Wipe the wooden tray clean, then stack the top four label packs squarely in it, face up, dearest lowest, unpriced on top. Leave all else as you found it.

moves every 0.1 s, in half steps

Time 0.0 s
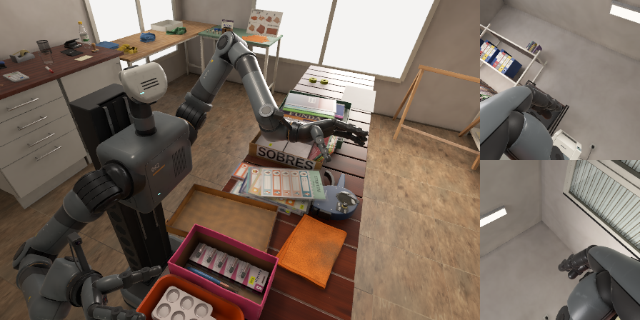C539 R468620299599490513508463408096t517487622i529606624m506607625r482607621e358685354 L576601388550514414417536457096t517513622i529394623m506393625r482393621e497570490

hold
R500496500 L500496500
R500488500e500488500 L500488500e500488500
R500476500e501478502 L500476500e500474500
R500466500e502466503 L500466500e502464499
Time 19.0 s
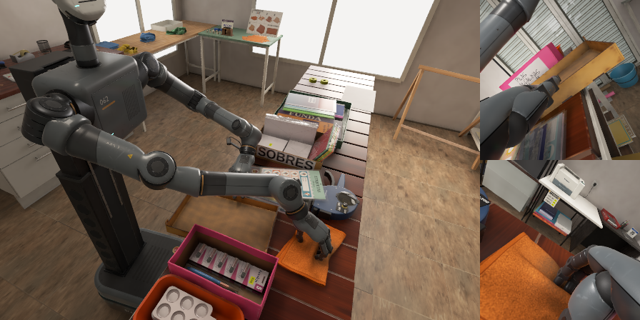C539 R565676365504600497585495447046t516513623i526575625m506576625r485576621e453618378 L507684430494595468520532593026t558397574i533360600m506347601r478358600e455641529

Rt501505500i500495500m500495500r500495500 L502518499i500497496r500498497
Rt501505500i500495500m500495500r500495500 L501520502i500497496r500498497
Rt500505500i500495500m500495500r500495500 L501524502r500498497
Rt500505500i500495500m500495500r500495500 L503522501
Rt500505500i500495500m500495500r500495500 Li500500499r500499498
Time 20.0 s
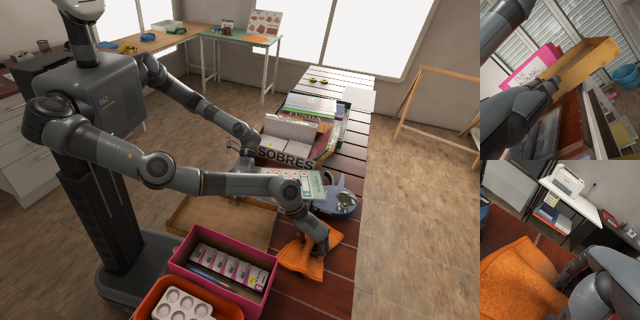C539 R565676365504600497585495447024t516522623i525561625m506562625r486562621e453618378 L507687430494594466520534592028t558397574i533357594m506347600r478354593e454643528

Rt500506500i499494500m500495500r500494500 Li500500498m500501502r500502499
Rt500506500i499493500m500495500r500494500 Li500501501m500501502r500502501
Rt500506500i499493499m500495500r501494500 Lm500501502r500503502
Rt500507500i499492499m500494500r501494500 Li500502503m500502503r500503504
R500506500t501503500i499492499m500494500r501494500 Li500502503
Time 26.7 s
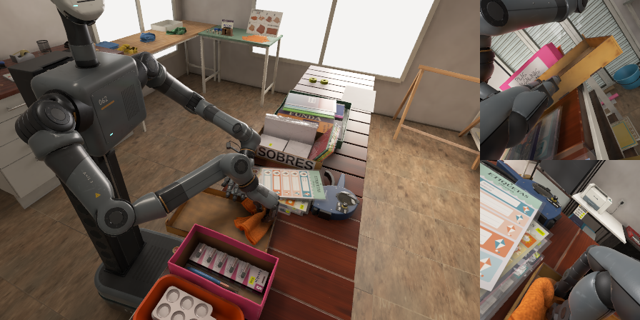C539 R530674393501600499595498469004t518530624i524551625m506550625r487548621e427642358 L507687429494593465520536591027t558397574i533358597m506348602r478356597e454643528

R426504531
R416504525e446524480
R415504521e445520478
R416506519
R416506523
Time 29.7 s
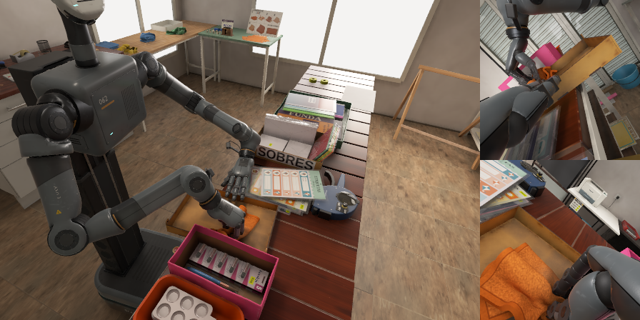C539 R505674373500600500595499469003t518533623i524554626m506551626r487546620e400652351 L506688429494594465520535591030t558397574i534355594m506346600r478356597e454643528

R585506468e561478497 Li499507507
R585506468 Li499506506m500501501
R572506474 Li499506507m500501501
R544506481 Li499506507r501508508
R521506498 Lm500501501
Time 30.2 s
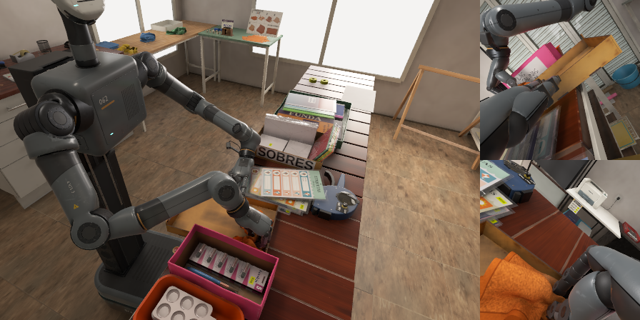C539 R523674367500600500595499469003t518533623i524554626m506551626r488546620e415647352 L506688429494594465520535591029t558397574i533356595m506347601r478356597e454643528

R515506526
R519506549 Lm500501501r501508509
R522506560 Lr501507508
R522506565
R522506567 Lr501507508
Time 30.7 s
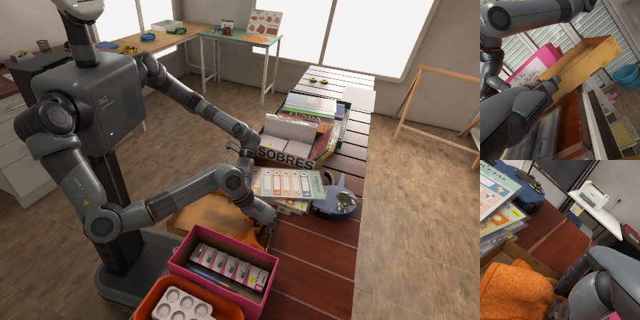C539 R527674378501600499595499469003t518533623i524554626m506552626r487547621e420647358 L506688429494594465520535591028t558397574i533357596m506348602r478356597e454643528

R505506560 Li499507507
R468506544
R434506534e452526492 Lr501506507
R420504528e443526488 Li499507507m500499500r501506507
R417506527e440526491 Li499507508
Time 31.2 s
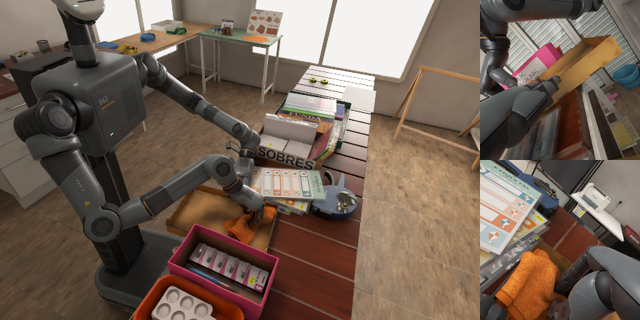C539 R517673390502600499595498469003t518533623i524554626m506552626r487547621e415651360 L506688429494594465520535591028t558397574i533358596m506347601r478354596e454643528

R422506527e442522495 Lr501508508
R421506529 Lm500500499
R421504529 Li499506507m500501501
R418506528 Li499506507m500502502r501507507
R420506528
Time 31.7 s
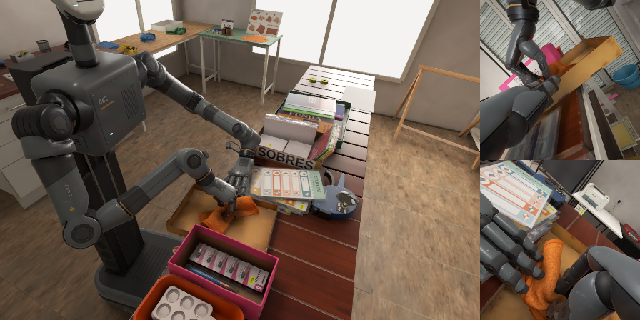C539 R495673397502600500595498469003t518533623i524554626m506552626r487547621e399657359 L506687429494593465520536591029t558397574i533357597m506346600r478357598e454643528

R418504528 Li499506506m500502502r501506506
R420504528e442506495 Lm500501501
R420504528e444502494 Lm500502502r501505505
R420504528e443502497 Lm500501500r501505505
R430504516 Lm500502502
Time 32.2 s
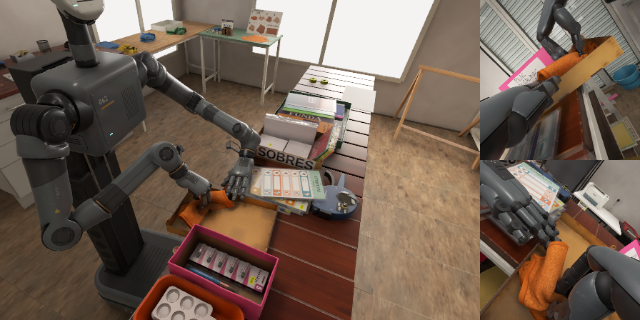C539 R473673404502600500595498469003t518533623i524554626m506552626r487547621e384658358 L506687429494593465520536591028t558397574i533359598m506346601r478358599e454643528

R454504487 Li499504505m500501500
R475504461 Lm500503501r501504505
R485504450 Li499504505m500502500
R488504457 Li499505505m500501499r501504504
R492504475 Lm500499498
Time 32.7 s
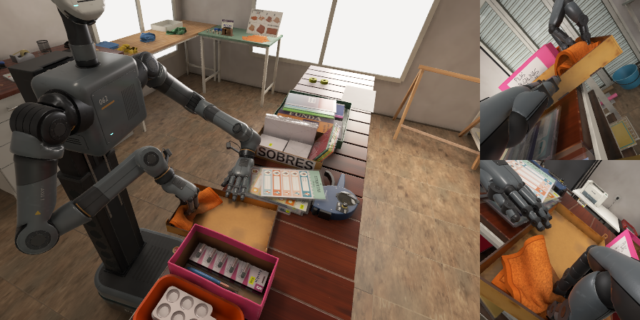C539 R465673396502600500595498469003t518533623i524554626m506552626r487548621e372655353 L506688429494594465520535591028t558397574i533356595m506348601r478355596e454643528

Li499506507m500501502
Li499506507
Lm500501502r501506507
Lm500499500
Li499508509
Lm500500501
Lm500501501r501507507
Li499508509m500501501r501507507
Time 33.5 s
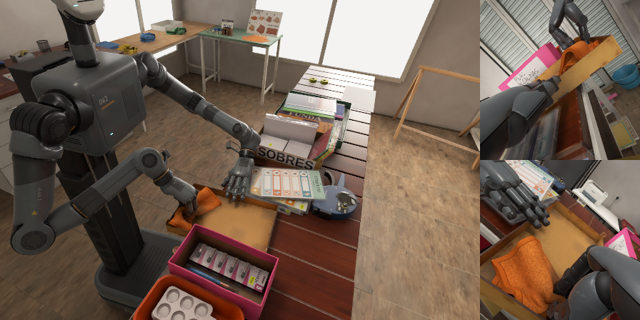C539 R465673395502600500595498469003t518533623i524554626m506552626r487548621e372654352 L506688429494594465520535591029t558397574i533356595m506347601r478356597e454643528

Lm500501500
Li499509509m500501501r501507507
Li499508509r501507508
R511502495 Li498509509r501507508
R541502484
R570504475e553504494 Lr501506507
R584504472e564502494
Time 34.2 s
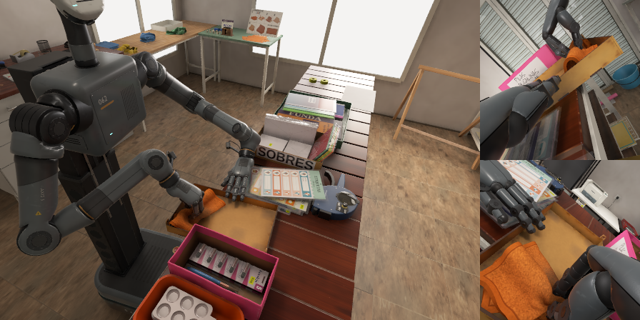C539 R472673392501600500595499469003t518533623i524554626m506552626r487548621e378655352 L506687429494594465520535591027t558397574i533358597m506348602r478356598e454643528

R587504473e563500496
R585504474 Lr501505506
R584504472 Lr501506507
R584504471 Li499507507r501507507
R584504472 Lr501509509
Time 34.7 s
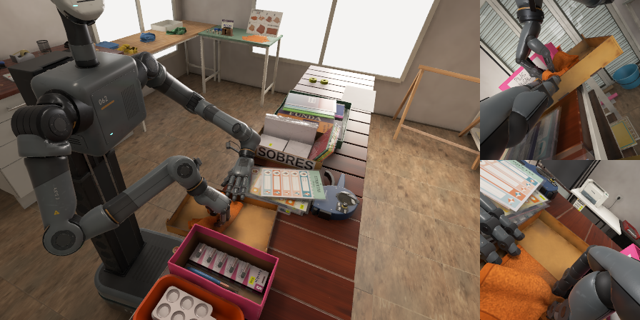C539 R494674385501600500595499469003t518533623i524554626m506552626r487548621e395654352 L506687429494594465520535591027t558397574i533358597m506347602r478355597e454643528

R586504472
R585504474 Li499506507r501506506
R584504472
R584506475e555476500
R583506473 Lr501505506
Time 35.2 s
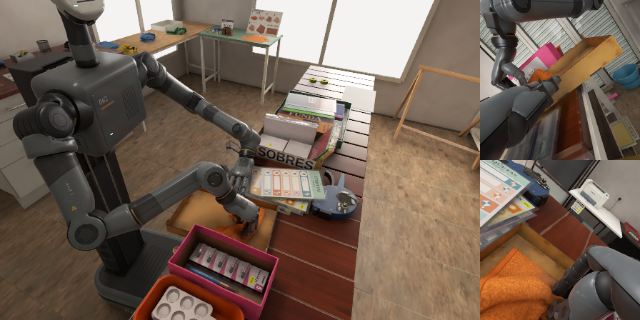C539 R516674378501600500595499469003t518533623i524554626m506552626r487548621e411649353 L506688429494594465520535591028t558397574i533357596m506347602r478356597e454643528

R579504484 Lr501505506
R558506528
R540506569 Lm500499500r501506506
R531506587 Lr501506506
R518506583 Lr501506506
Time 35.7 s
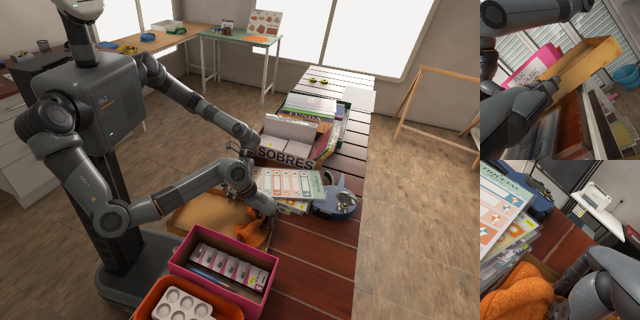C539 R530674387501600499595499469003t518533623i524554626m506552626r487548621e425646361 L506688429494594465520535591029t558397574i533357596m506346600r478356597e454643528

R476506561
R438506541 Lr501505506
R418506528e442530486 Lm500502502r501505506
R416506523 Lr501505506
R417506520 Li498508508m500501501r501506506
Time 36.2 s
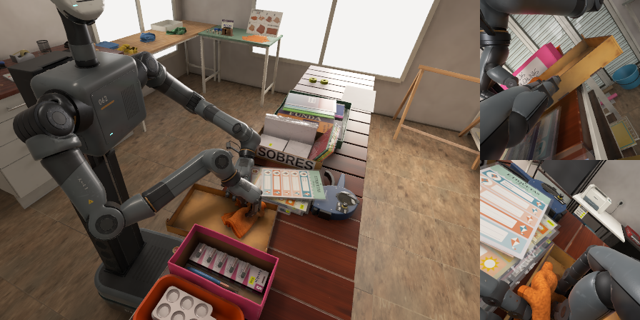C539 R515673397502600499595498469003t518533623i524554626m506552626r487548621e416651361 L506688429494594465520535591028t558397574i533357596m506347601r478356597e454643528

R417506520 Lr501506506
R416506525 Lm500501500r501506506
R416506529 Lm500501500r501505506
R412508538e447516497 Li498508508r501505506
R410508548i497466486m500484492 Lr501505506
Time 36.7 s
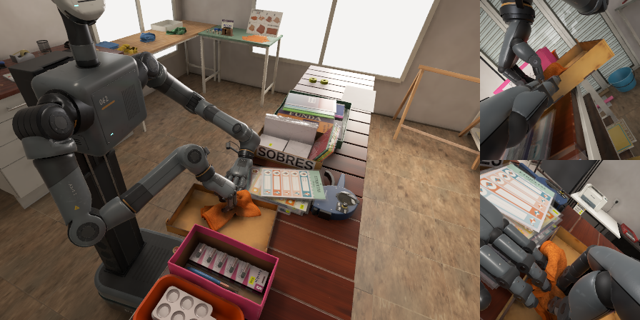C539 R495673401504600498594496467003t521541622i525566628m506556628r487548621e401657360 L504688430493593464526536590028t558397574i533357596m506348601r478356597e454643528

R408508562 Li498509509m500500501r501506506
R417504558 Li498509510m500501501r501505505
R422506546 Li498509510m500500501r501505505
R427506520 Lr501505505
R445506473e441488466 Li498508509r501505505
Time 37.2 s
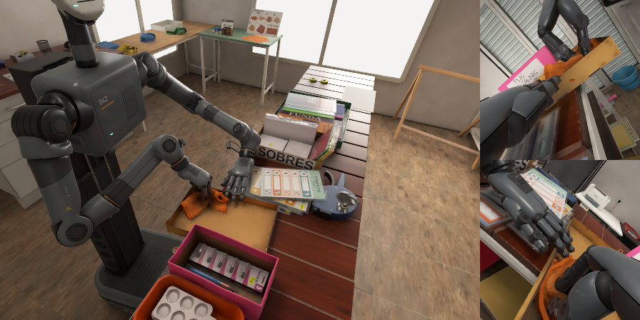C539 R473673413503600500595497469001t521539622i525559627m506554627r487548621e389660362 L506688429494593465521536591028t558397574i533357596m506347601r478356597e454643528

R461506432e434476445 Lr501505505
R469506413e427468440 Lr501505506
R470504410 Li498508509r501505506
R471504412 Li498509509r501505506
R485506418e427476486 Li498509509
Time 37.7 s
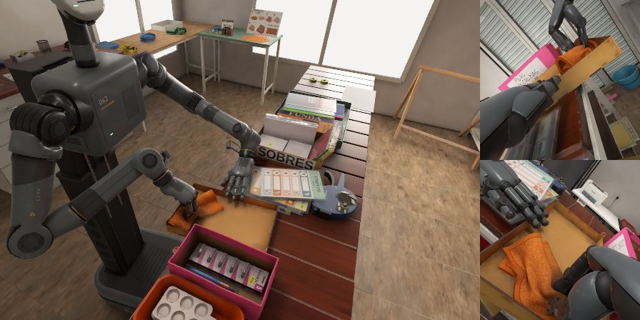C539 R464673392502600500595498469001t521539622i524559627m506554627r487548621e371651347 L506688429494593465520536591028t558397574i533356596m506347601r478356597e454643528

R525504441e481500507 Li498509509
R563504461 Li498508508r501505505
R584504468 Lr501505505
R587504469 Lr501505505
R585504470 Lr501504505
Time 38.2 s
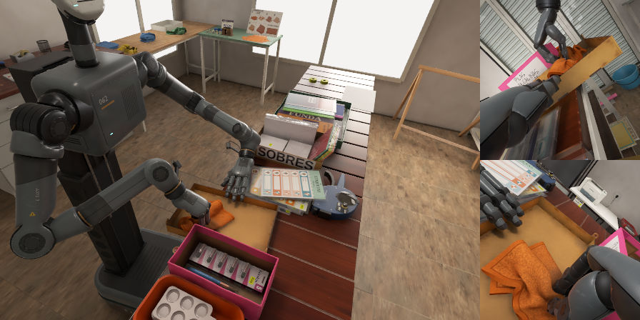C539 R478674381501600500595499469001t520539622i524559627m506553627r487547620e379653348 L506688429494594465520535591028t558397574i533358597m506347601r478356597e454643528

R585504470 Lr501505505
R585504470 Lr501504505
R584504471 Lr501505506
R585504470 Lr501504505
R585504470 Li498508508r501505506
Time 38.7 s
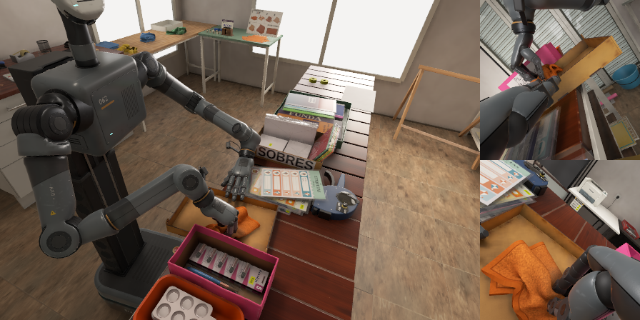C539 R500674374501600500595499469001t520539622i524558627m506553627r487547620e397652349 L506688429494594465520535591028t558397574i533358597m506347601r478355596e454643528

R585504468e561482497 Lr501505505
R585506468e559478498 Lr501505505
R585506468 Li498508509r501505505
R576504472 Li498508509r501505506
R547504482 Li498508509r501505506
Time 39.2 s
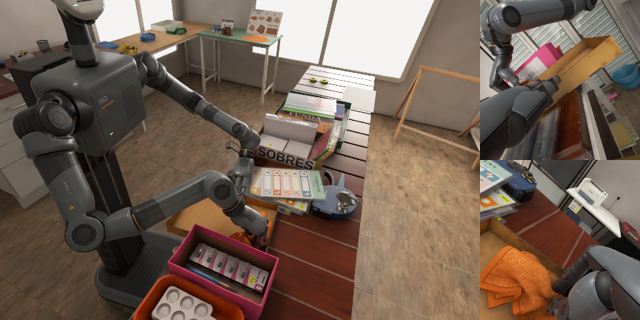C539 R521674367500600500595500469001t520539622i524558627m506553627r487546620e414646350 L506688429494594465520535591028t558397574i533357596m506347601r478356597e454643528

R521506498 Li498508509r501505506
R518506533 Li498508509m500501501r501505506
R525506566 Li498508509r501505506
R530506585 Li498507508r501505505
R529506588 Li498508509r501505506
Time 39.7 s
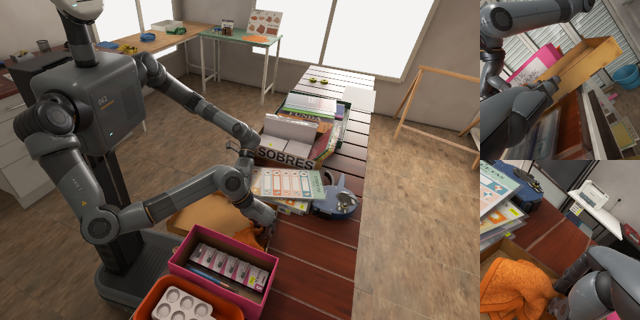C539 R527674378501600499595499469001t520539622i524558627m506553627r487547621e420646356 L506688429494593465520536591028t558397574i533356596m506348602r478355597e454643528

R529506588 Lm500500499r501505505
R525496575 Li498509509r501505505
R517466545 Li498510510r501504505
R511436517e523482498 Li498509509m500499500r501505505
R506424504e522478491 Li498508508r501505505
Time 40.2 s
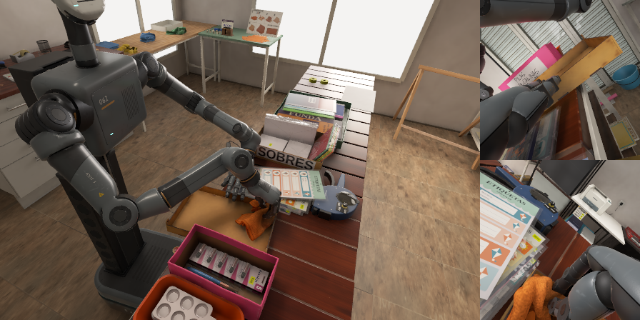C539 R531666392501600499595499469001t520539622i524558627m506554627r487547621e429644363 L506688429494593465520536591028t558397574i533357596m506347601r478354596e454643528

R509424496e523476493 Li498508508r501506506
R516430488499502498500 Li498508508r501505505
R525436479498506496500 Li498508508m500500499r501505505
R536442469495512489500 Li498508509r501505505
R545446460491518482500 Li498508509m500501500r501506506
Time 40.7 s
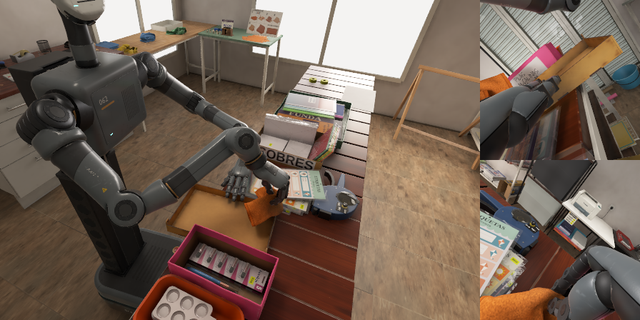C539 R536648388505600498593494465001t520539622i524558627m506554628r487547621e435637362 L506688429494594465520535591028t558397574i533358596m506346600r478356597e454643528

R553452454490520480500 Li498508509m500501501r501505505
R558456450490520480500 Li498508509r501505505
R561460446490522480500 Li498508509r501504505
R553466452491520482500 Li498508509r501504505
R532482474495510489500 Li498508509r501504505
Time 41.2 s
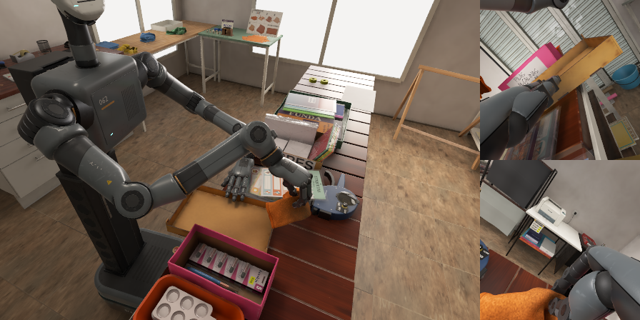C539 R550635374521597487582475449001t519539622i524558627m506554628r487548621e442629363 L506688429494594465520535591028t558397574i533356595m506347601r478356597e454643528

R513496494 Li498509510r501505506
Rt502527487 Li498510510r501505506
R503504501497500499500 Li498510510r501505506
Li498510510r501506506
Lr501506506
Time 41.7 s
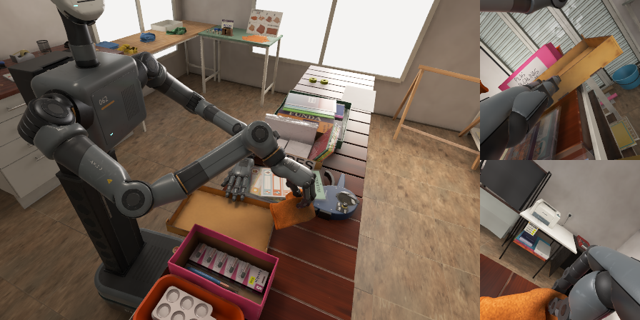C539 R551634373523596485581473449001t519539622i524558627m506554628r487548621e442629362 L506688429494594465520535591028t558397574i533358597m506347601r478356597e454643528

Li498508508r501506506
Li498508508r501505506
R507504501 Li498508508r501505506
Li498508508r501505506
Li498508509r501505506
